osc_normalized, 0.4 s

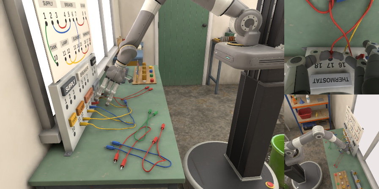R 774 -48 54, 52 4 -85, 5 100 7, 4, tips 0 -16 158, 30 94 176, 0 12 161, -30 97 175. Camera 623 925 479, -5 -91 -41, -100 8 -4

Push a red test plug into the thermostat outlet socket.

[0.053, -0.006, 0.005, -0.003, -0.001, 0.008, 1.00, 0.000, -0.016, 0.009, 0.000, -0.007, 0.007, 0.000, 0.019, 0.026, 0.000, -0.009, 0.004]
